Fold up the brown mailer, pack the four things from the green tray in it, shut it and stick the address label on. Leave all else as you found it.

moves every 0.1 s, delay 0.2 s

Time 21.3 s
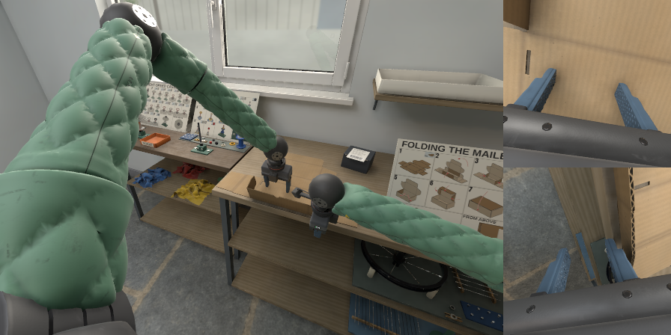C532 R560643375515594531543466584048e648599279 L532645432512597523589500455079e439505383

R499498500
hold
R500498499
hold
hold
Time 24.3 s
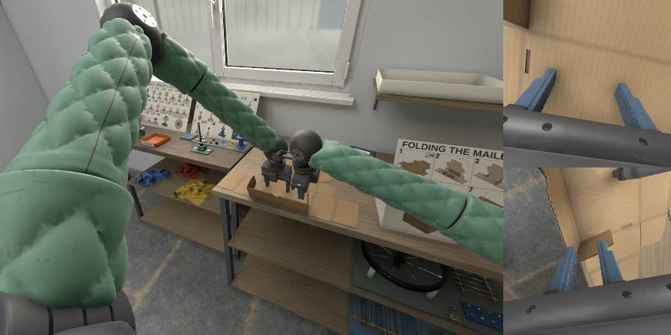C532 R553621398511597523542475587019e634586296 L532645432512597523589500454079e440505382

R544510526492499504500
R543518527494498503500
R539524526495498502500
R538527527495498502500
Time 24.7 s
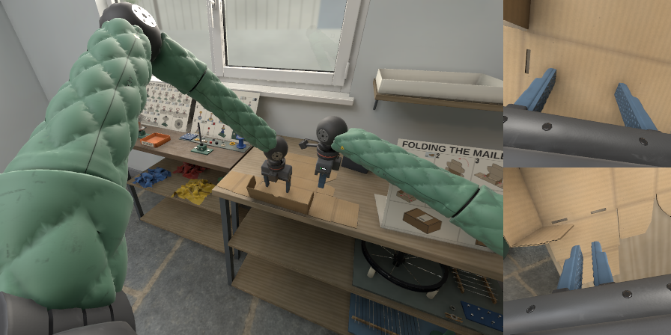C532 R572624409504599509542490590014e633586296 L532645432512597523589500454079e439505382

R536526525496498502500
R532527522497498501500
R525529517498499501500
R513524508499499500500
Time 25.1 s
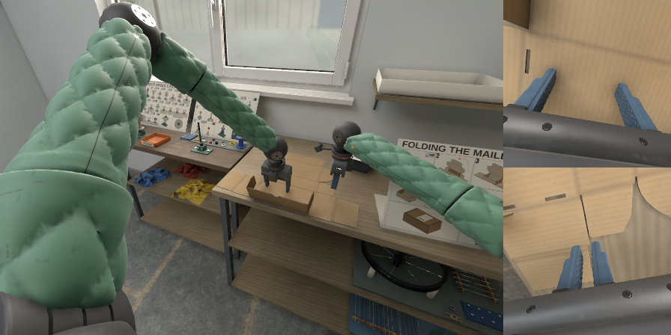C532 R588636420501600502540498592014e627588300 L532645432512597523589500454079e439505382

R505518502
R499509499
hold
R500499499
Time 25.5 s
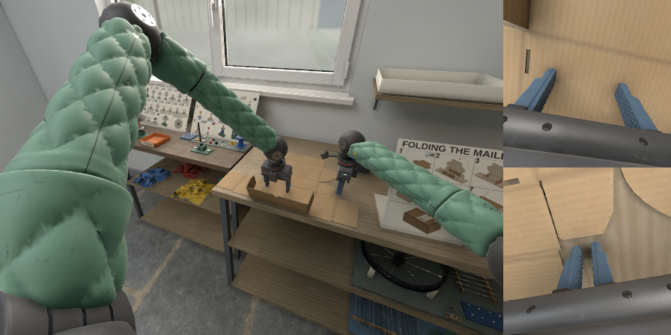C532 R593646424500600500539500592014e624590301 L532645432512597523589500454079e439505382

hold
hold
R497498499
R495498500500501500500
R493499500
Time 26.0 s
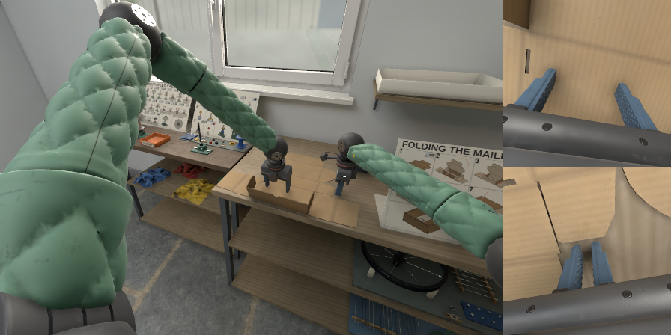C532 R593646424500600500539500592014e624590301 L532645432512597523589500454079e439505382

R494499500500501500500
R495499500
hold
R496497499503500500500
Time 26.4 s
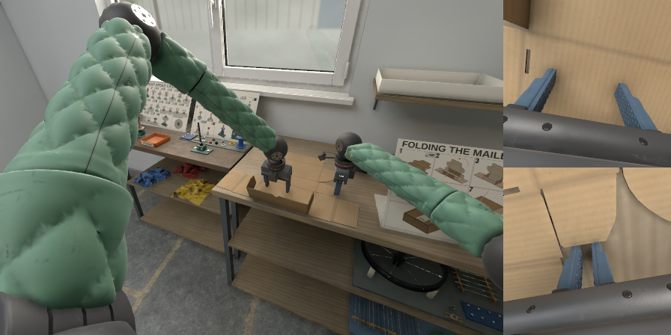C532 R591646424501600500540500592014e623590302 L531645432512597523589500454079e439505382

R495494499505499499500
R495492500507499498500
R494491500509500497500
R493491500508502498500
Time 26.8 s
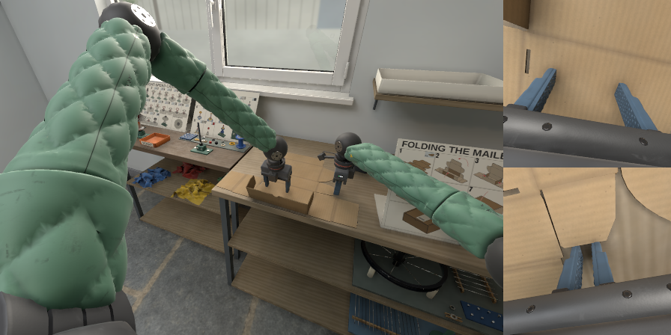C532 R591645424503600504540495591014e626590300 L531645432512597523589500454079e439505382

R492491500507504499500
R492489501504505501500
R491489501501505502500
R490489501498503503500
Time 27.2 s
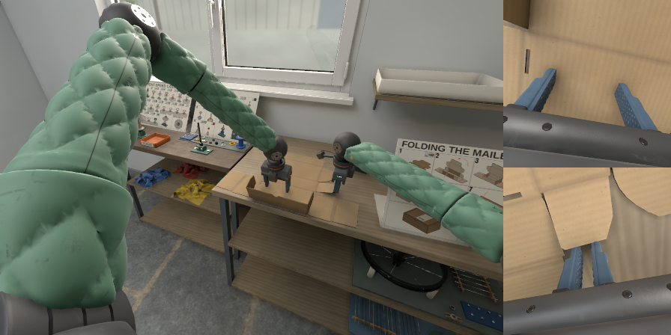C532 R590641425509599514544483588013e629589298 L531645432512597523589500455079e439505382

R489490502496501504500
R488490503494499505500
R487491504493498505500
R486491505493497505500
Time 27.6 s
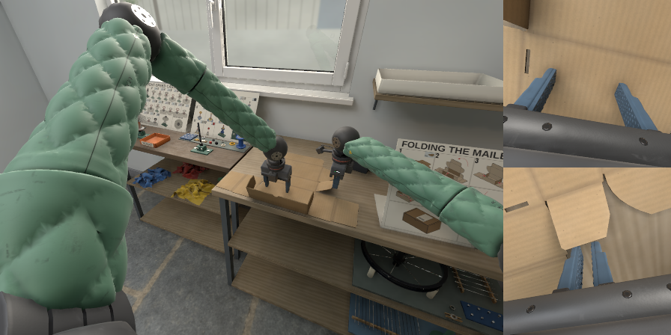C532 R588636426506599510548488587013e625586301 L531645432512597523589500455079e439505382

R484492505494497504500
R480492508
R475493511
R471498513502500504500
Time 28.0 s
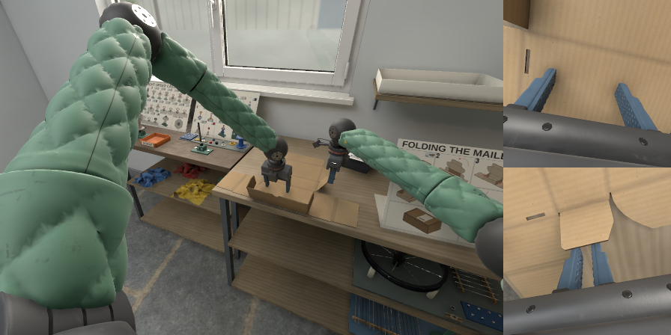C532 R582633428501600500545500589014e616583307 L532645432512597523589500455079e439505382

R470505513504500507500
R473514512505500509500
R475518511505500510500
R483519507504500507500
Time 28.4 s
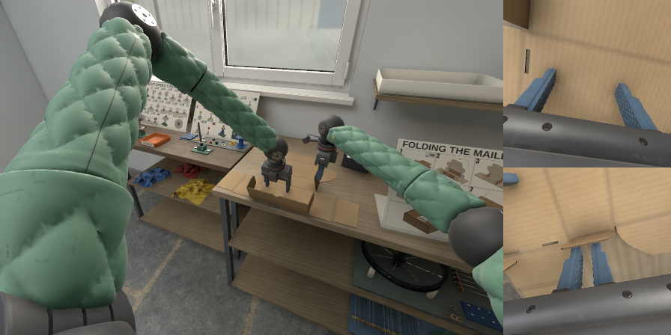C532 R570634434494600503545500589014e608585311 L532645432512597523589500455079e440505382

R489516504503500504500
R493512501
R497506500
R499503499
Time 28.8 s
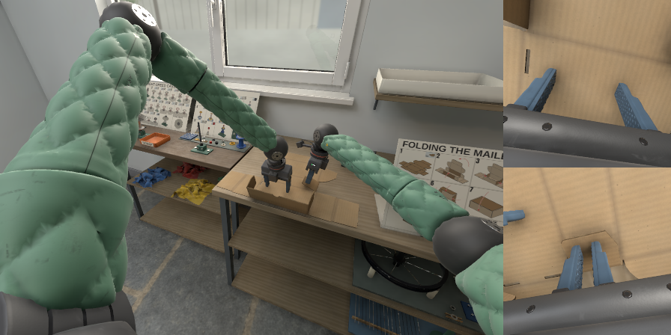C532 R564642438485599508545500589014e605591311 L532645432512597523589500455079e440505382

R500501499499500500540
R500493497495500497540
R499486496490499494540
R499481495488499493534
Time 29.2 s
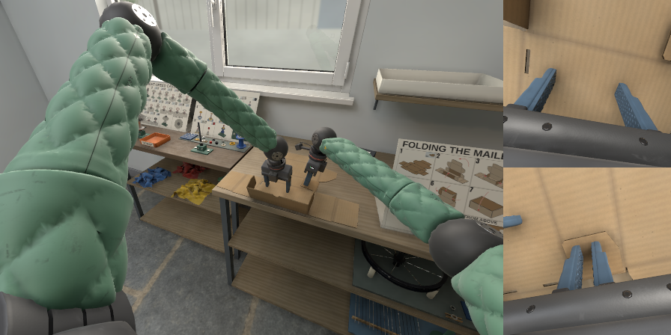C532 R563643438485599507545501589016e603590312 L532645432512597523589500455079e440505382

R499482494488499494540
R500486496493500496540
R500494497498500498540
R502498497500500500531
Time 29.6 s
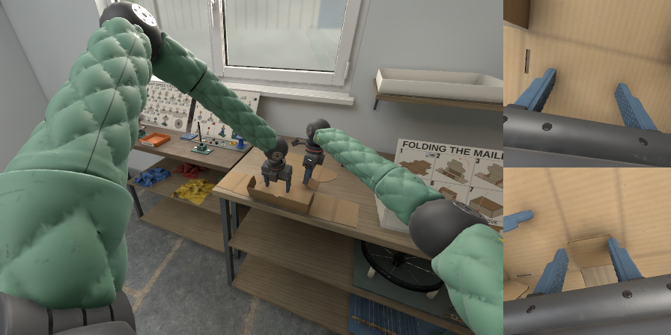C532 R563637436494599490544512589068e592581317 L532645432512597523589500455079e440504382

R500498498500500500500
hold
R501499497
R511500493
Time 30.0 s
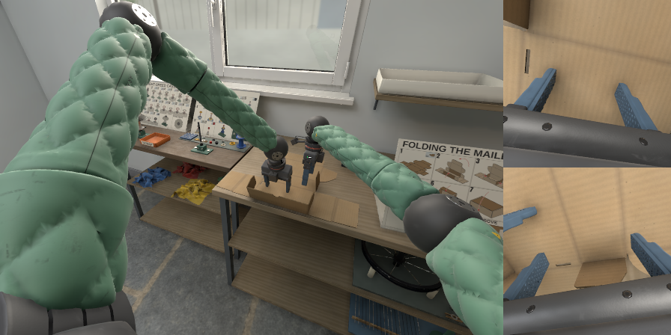C532 R563636436495599489545512589110e592581317 L532645432512597523589500455079e440504382

R520501489
R526501487
R524500487
R514499491
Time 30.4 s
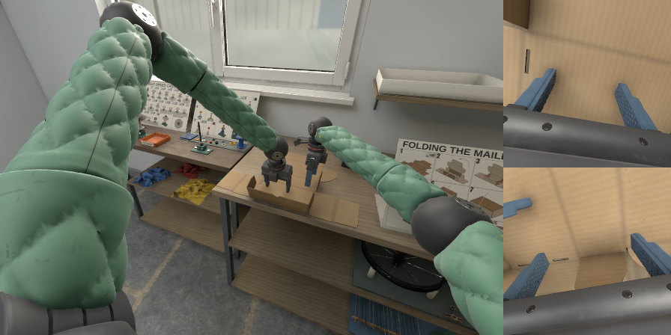C532 R568637433495599490545512589110e601583314 L532645432512597523589500455079e440504382

hold
hold
hold
R501499498
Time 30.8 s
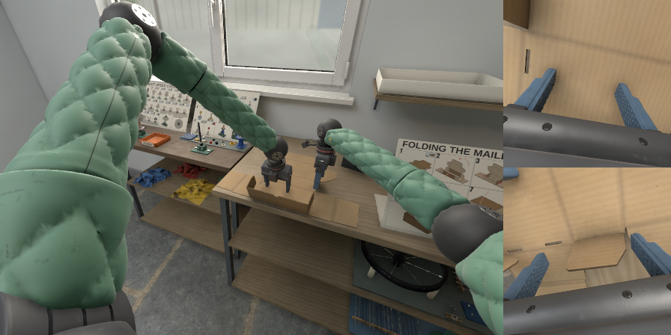C532 R573637431495599490545512589110e604583313 L532645432512597523589500455079e440505382

hold
R501499498
R501499498
hold
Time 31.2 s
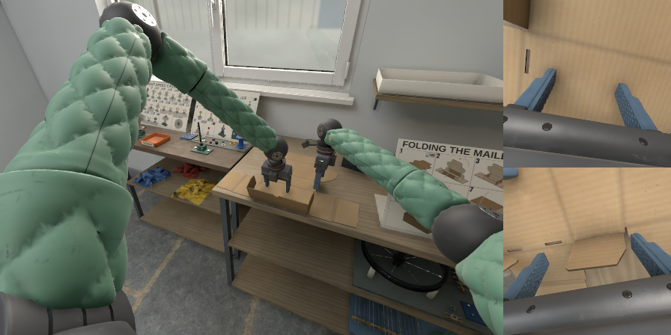C532 R574637431495599489545512589110e604584312 L532645432512597523589500455079e440505382

hold
hold
R498499495 L501508498e505515508
R497498492 L501510498e502519509
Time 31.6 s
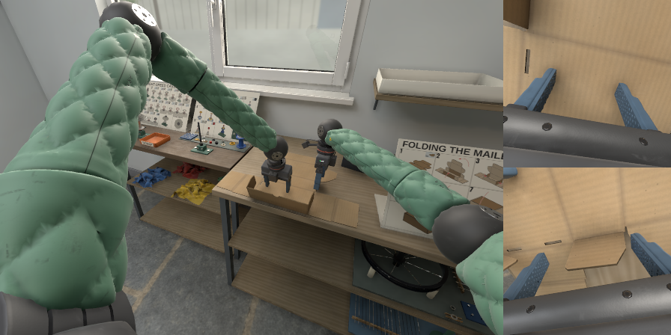C532 R574637431495599489545512589110e605584312 L532645432512597523589500455079e440505382

R497493491 Le503518508
R497487491
R494484489
R493483486
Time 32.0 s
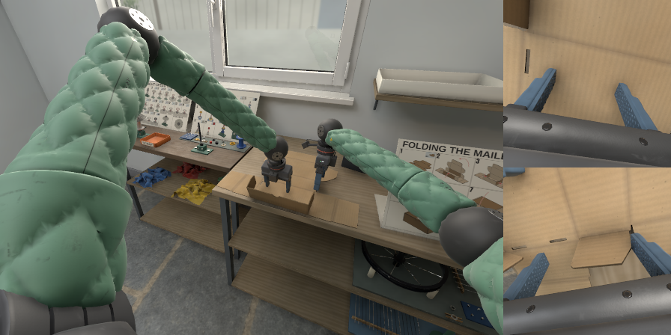C532 R573635428495599490545511589110e609584311 L532644432512597523589500455079e437507383

R491483482
R489483478
R488487475
R486490473
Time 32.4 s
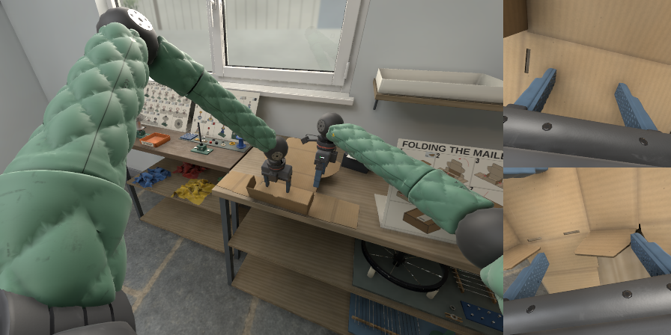C532 R570627422496600491545510589110e615583308 L532645432512597523589500454079e437507383

R486494472496500502500
R487498472494500503500
R488503473e507501496
R489507476e507501496
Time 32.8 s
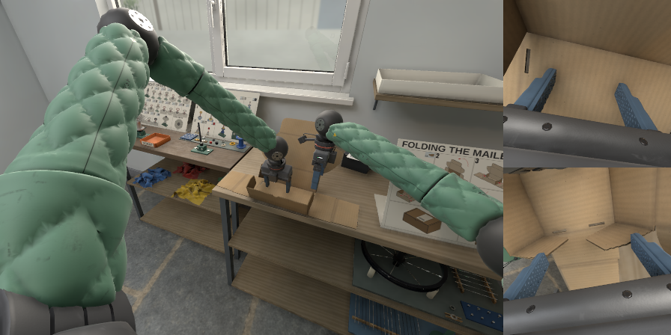C532 R564623412495599489545512589110e621584305 L532645432512597523589500454079e437507383

R493507484e502504498
hold
hold
hold
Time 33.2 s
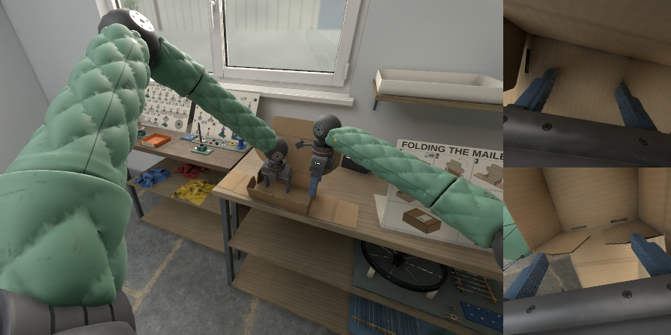C532 R561625406494599489545513589110e625584303 L532645432512597523589500454079e438507384

hold
R500503498499501500500
R500506498503501498500
R500509499506501497490
R501509499504501498500
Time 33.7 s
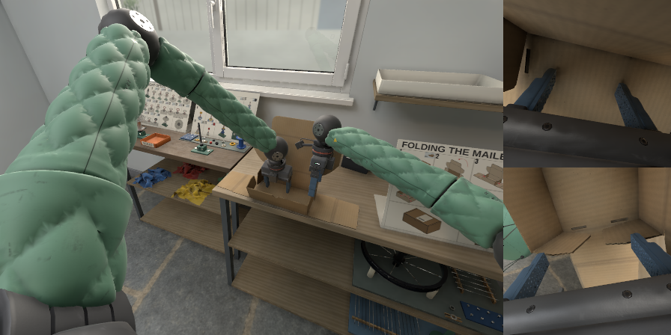C532 R561625406496600492545509589110e626584302 L532645432512597523589500454079e438507384

R501507500500500500482
R501507501
R501507502500500500493
R502508502
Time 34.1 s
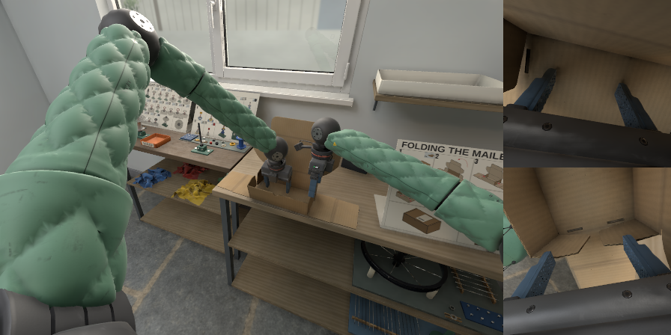C532 R561626407498600496546505589091e627584301 L532645432512597523589500454079e438508384

R502507501500500500494
R502508501500500500500
R502508501501500500493
R502509501501500500500
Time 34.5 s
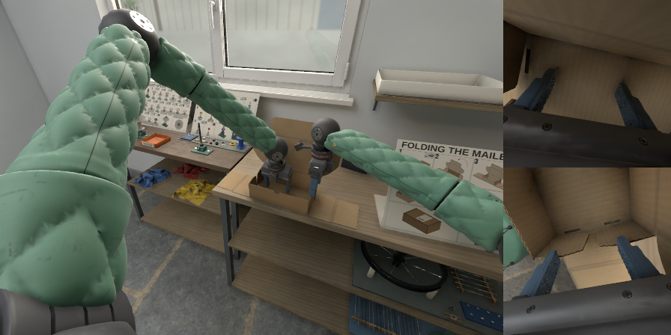C532 R562627408499600497546503589077e627584302 L532645432512597523589500454079e438508384

R502508501502500499494 L500506499
R502508502 L500488499
L500467499
R501507499 L499448500
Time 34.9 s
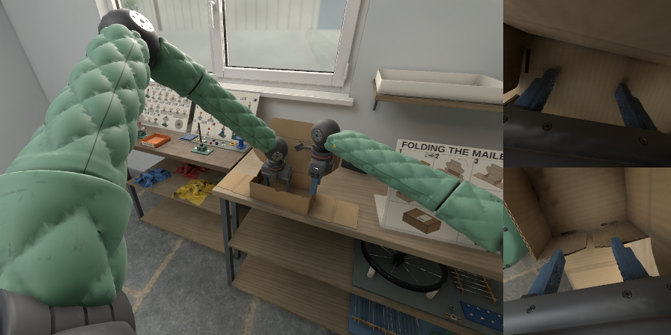C532 R562627408500600500546500589062e628584301 L532644432511597523589500454079e437507383

L494445500500500500460
L480456505498500501460
L466471510495500503460
L456485514494500503460
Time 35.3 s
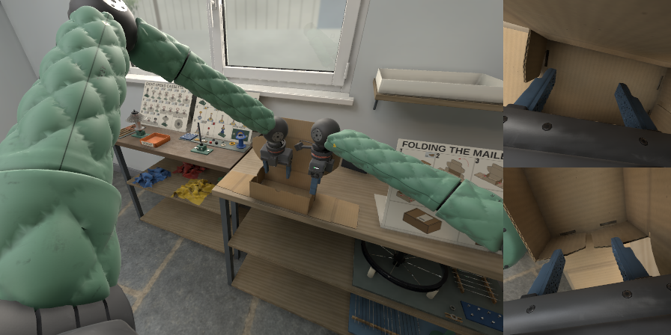C532 R562627408500600500546500589063e628584300 L528623433511597522589500455069e425500377

L452493515494500503460
R501507499 L451498515494500504500
L452500516494500504500
L454506517495501504500
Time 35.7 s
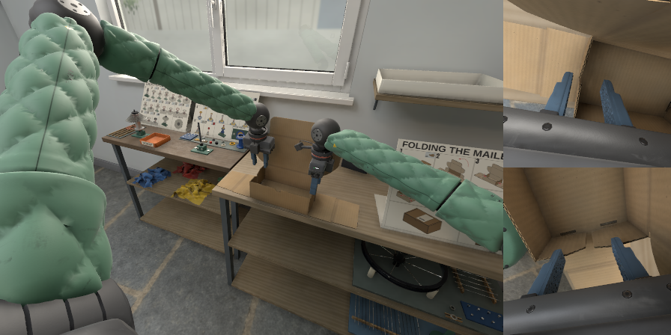C532 R563627408500600500546500589063e628584300 L508620440507599513589500454016e409505374

L454512520495502504500
L457519520496503504500
L459523521498504505500
L461525521499504505500
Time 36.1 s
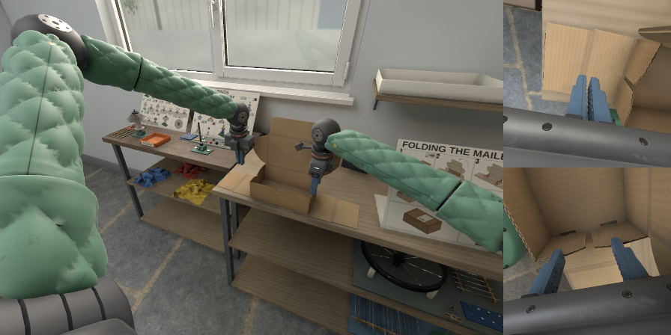C532 R563627408500600500546500589063e628584300 L489625448502600505588501452005e400513373

L463527520498504504500
L472528515499503503500
L482529509500501502500
L492524503500501501500
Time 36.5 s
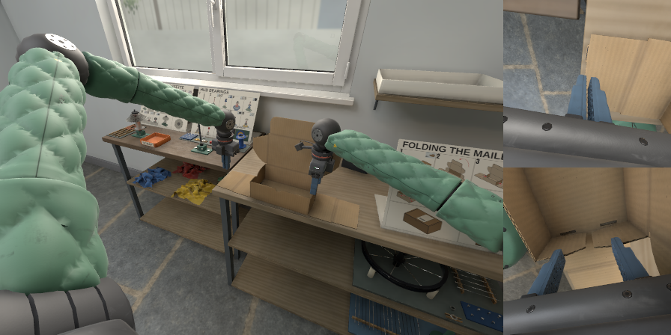C532 R563627408500600500546500589063e629584300 L474637457497600503585504447005e399520375

L498517500
L500507499
L500501498
hold
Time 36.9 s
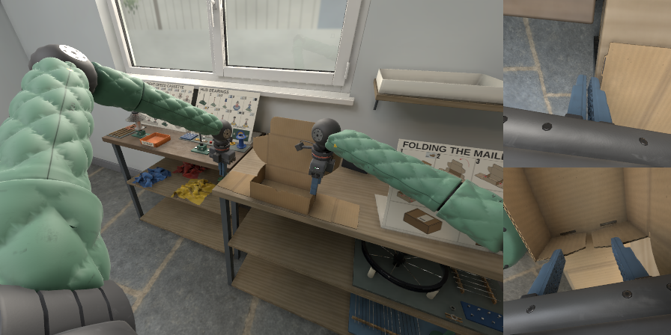C532 R563627408500600500546500589063e629584300 L472646458496600502584505446005e400523377

hold
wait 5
L503499498
L505499497
L506499496
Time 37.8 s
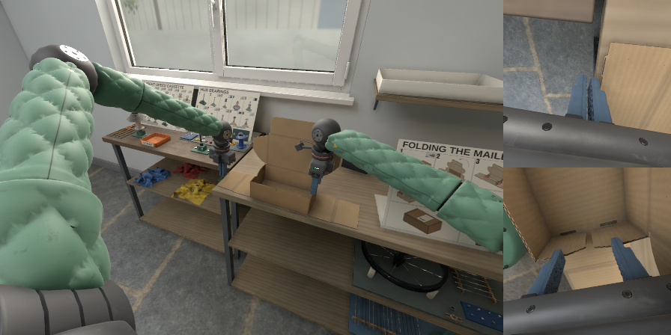C532 R563627408500600500546500589063e629584300 L473646458496600503584505446005e400523377

L505499496
L504499497
L504498497
L504496497503500498500
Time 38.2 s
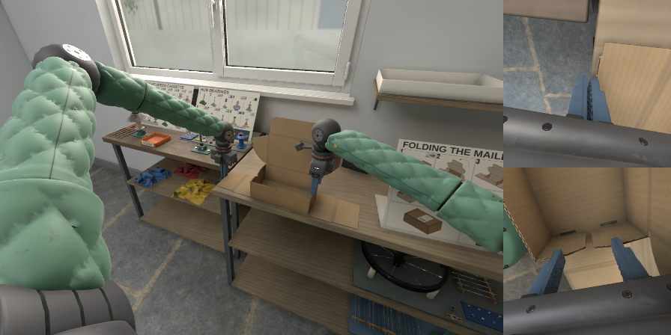C532 R563627408500600500546500589063e629584300 L474646458495600503584506446003e402523378

L504493497507500496500
L503490497512500494500
L503489497515499492500e482499490
L505488496512496491500e485499491
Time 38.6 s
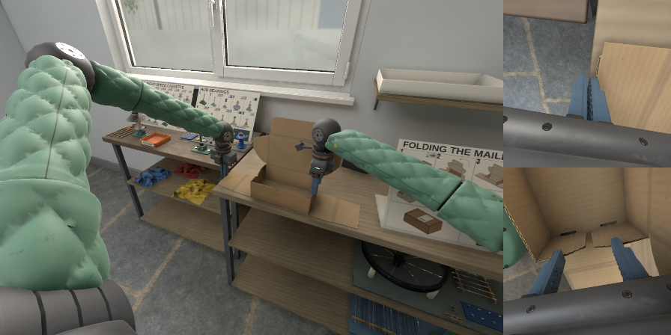C532 R563627408500600500546500589063e629584300 L474644457499599513585508447004e397521375

L506487495508492492500
L505486495504490494500
L505485494501491496500
L507485494
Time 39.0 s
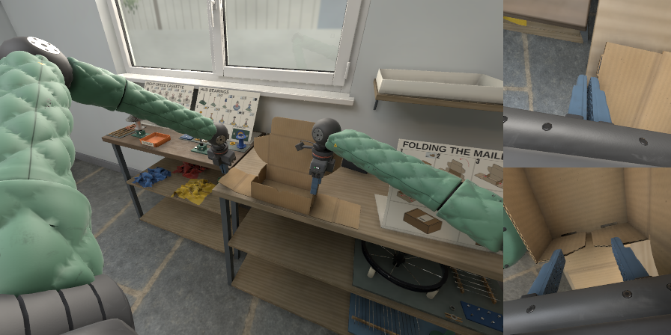C532 R563627408500600500546500589063e629584300 L476640456507596527590505457004e390519370

L508485494
L510485494
L511486494500502500500
L514486493500504500500
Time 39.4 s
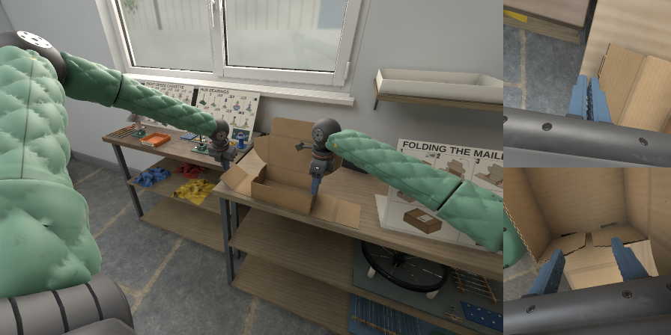C532 R563627408500600500546500589063e629584300 L478634455507596527592504461004e390517369

L516486492500506500500
L520488490497505495500
L523491488494503489500
L522497487493501485500
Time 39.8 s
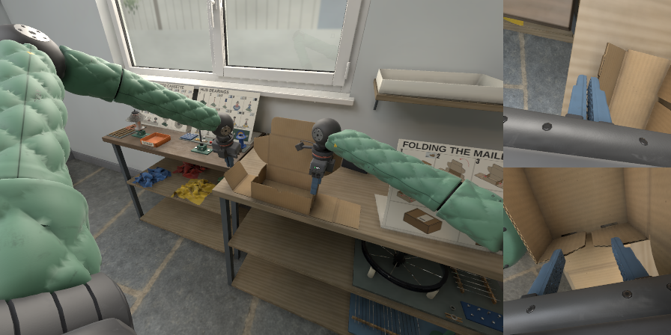C532 R563627408500600500546500589063e628584300 L484628452510596525589502455004e390515369

L520503489493500484500
L514512492494500486500
L507521495495500489500
L500524499497500493500
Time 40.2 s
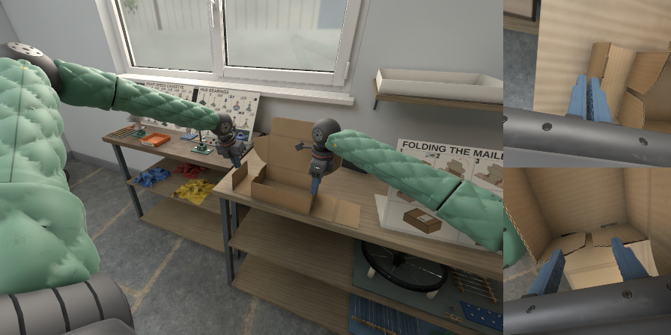C532 R563627408500600500546500589063e628584300 L492631448530594515587479456004e384525369

L495525501
L496522501501500501500
L498517500502500503500
L500506498
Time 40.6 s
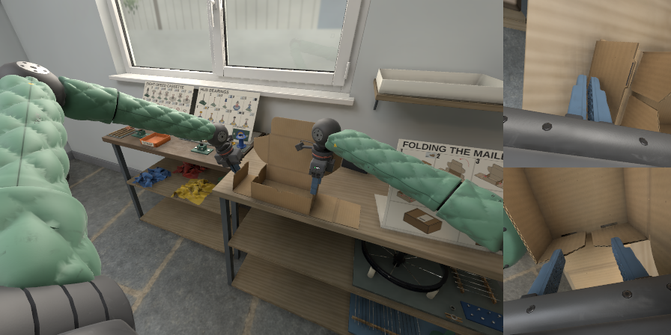C532 R563627408500600500546500589063e629584300 L491641448535593513586473456004e384531370

L501497497500500501500
L502490498
L503486497499500499500
L505482496499500498500
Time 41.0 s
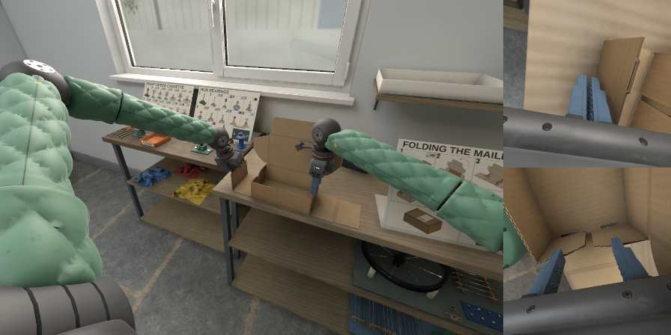C532 R563627408500600500546500589063e629584300 L491642448533593514586476456004e385530371

L508479495499500497500
L513476493501500496500
L517474490502499496521
L519475489504498495500
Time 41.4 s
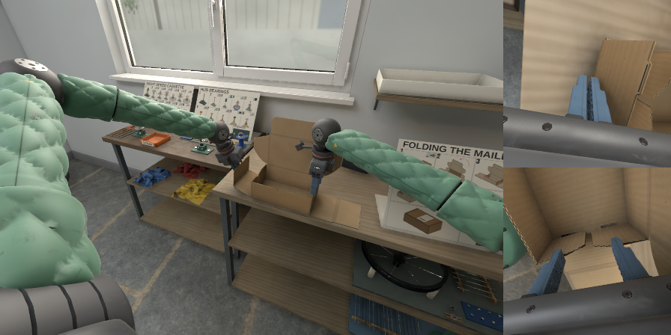C532 R563627408500600500546500589063e629584300 L494634447537592513585472456004e383529369

L518479489504498495540
L519484489503499494540
L521490488503499494540
L525495486502498494540
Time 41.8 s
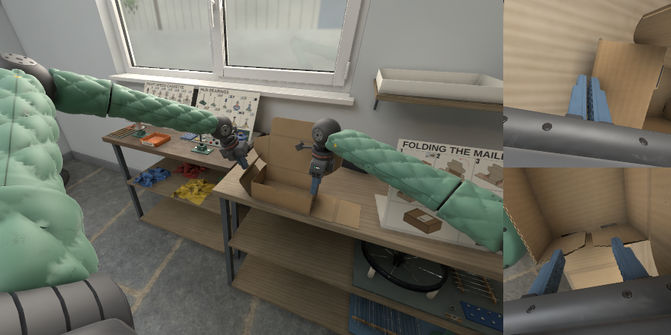C532 R563627408500600500546500589063e629584300 L502626443543588519584468457004e381527367

L528499484501499494500
L527502485501500496500
L523505486501500500500
L515510490503500506500
